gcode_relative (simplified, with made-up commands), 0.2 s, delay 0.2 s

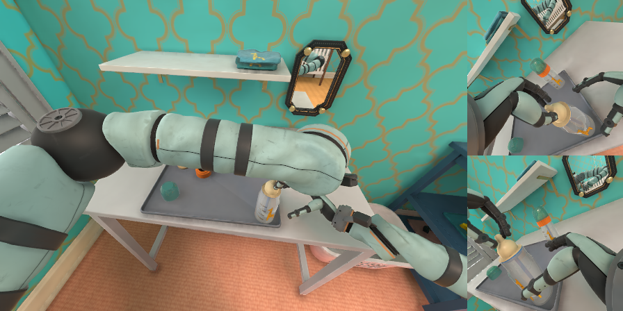R 464 -195 98, 18 95 -26, 98 -19 0, 81, tips 13 -10 103, 18 89 104, 3 90 105. L 470 -143 176, 6 -1 -100, -100 0 -6, 21, tips 12 -22 104, 18 -57 106, 3 -56 105. Camera 219 -11 486, 75 -8 -66, -9 -100 2

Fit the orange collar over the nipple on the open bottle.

T2 G91 G1 X3.7 Y10.0 Z13.6 A0.0 B0.3 C0.0 S38.0
T2 M100 (thumb) -0.1 10.1 0.0
T2 M100 (index) 0.0 -9.1 0.0
T2 M100 (middle) 0.0 -9.9 0.0
